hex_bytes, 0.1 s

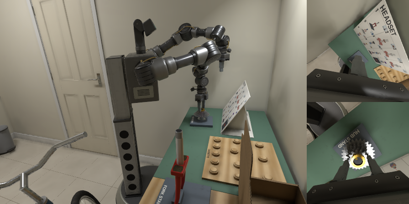R 312 517 1232, 0 100 0, 65 0 76, 54. L 488 266 1348, 0 100 0, 35 0 -94, 0. Base. Camera 1390, -3 33 94, 100 8 0

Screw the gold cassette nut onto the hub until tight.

8008008007FF80273E831800800800800800800FFF800800800
